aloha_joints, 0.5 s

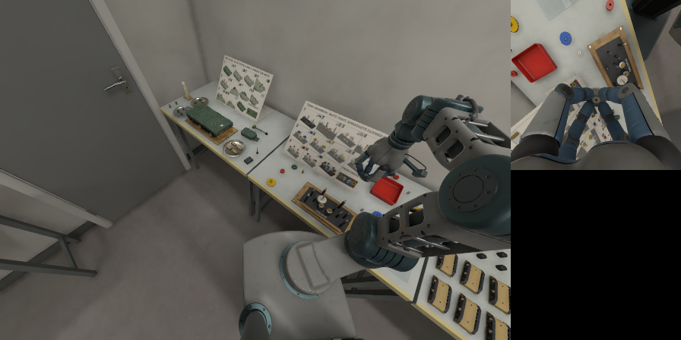R joints 78 -52 -12 122 0 69 -87, 332 -275 242, 0 0 -100, 48 88 0, 19, tips 0 -18 158, 19 0 158, 0 19 158, -18 0 158. Torso joints 574. Base. Camera 12 158 756, 58 -4 -82, -7 -100 0
[1.361, -0.915, -0.209, 2.138, -0.001, 1.209, -1.519, 0.12, 0.000, -0.018, 0.158, 0.019, 0.000, 0.158, 0.000, 0.019, 0.158, -0.018, 0.000, 0.158, 0.574, 0.000, 0.000, 0.000]

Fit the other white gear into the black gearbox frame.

[1.474, -1.204, -0.176, 2.504, -0.002, 0.810, -1.342, 0.02, 0.000, -0.009, 0.154, 0.005, 0.000, 0.152, 0.000, 0.005, 0.152, -0.005, 0.000, 0.152, 0.574, 0.000, 0.000, -0.001]
